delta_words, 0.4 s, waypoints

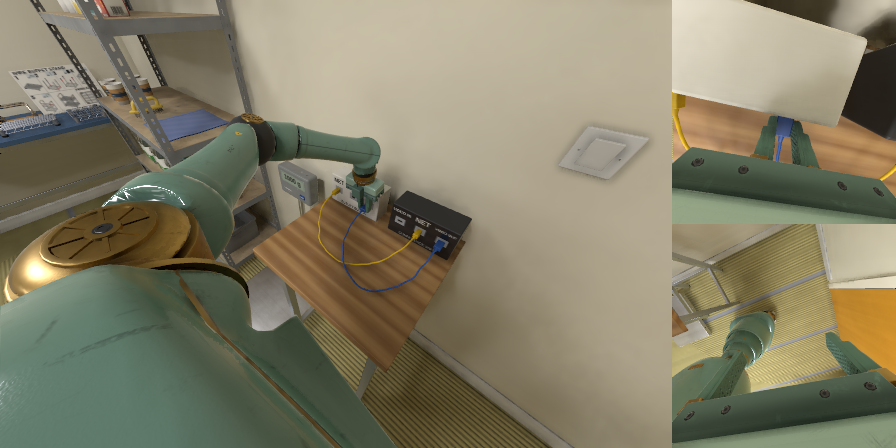R 419 194 -231, 0 100 0, 65 0 -76, 110. L 96 485 576, 10 99 12, 76 0 -65, 20. Base. Head 49 45. Camera 554, 0 70 71, 100 0 0

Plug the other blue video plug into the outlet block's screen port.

R right 1 away 1 tipaway 0 L right 6 away 8 tipaway 1 close 20 B500500500
